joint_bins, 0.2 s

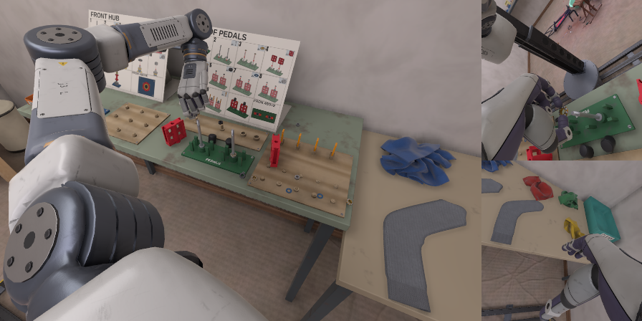R joints 62 101 -42 120 -89 72 -156, 425 -439 254, 0 0 -100, 100 0 0, 96, tips 15 -12 123, 21 106 124, 4 106 125, -13 107 122, -28 104 102. L joints 121 76 -129 67 125 -115 -157, 396 555 142, 11 -17 -98, 83 56 0, 6, tips 17 -32 107, 18 -62 108, 7 -44 65, -10 -42 57, -21 -41 52. Torso joints 677. Base. Head 47 46. Camera 105 60 534, 47 51 -72, 74 -68 0

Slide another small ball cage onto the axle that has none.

128 127 129 128 127 129 129 255 128 128 128 128 128 128 128 128 128 128 128 128 128 128 128 127 128 128 127 128 128 127 0 128 128 128 128 128 128 128 128 128 128 128 128 128 128 128 128 128 128 128 128 128
